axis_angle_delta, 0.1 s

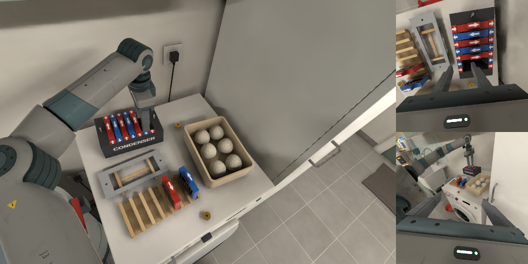R 362 -314 341, 23 87 -43, 85 -40 -34, 128. L 696 359 139, 1 0 -100, 91 41 1, 56. Base. Camera 241 261 701, 59 -14 -79, -4 -99 14

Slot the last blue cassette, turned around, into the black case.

right position: 0.0 0.0 0.0; rotation: -0.58 -0.81 -0.13 0.1
left position: -5.1 -4.7 0.0; rotation: -0.17 0.29 0.94 1.6
base: 0.0 0.0 0.0
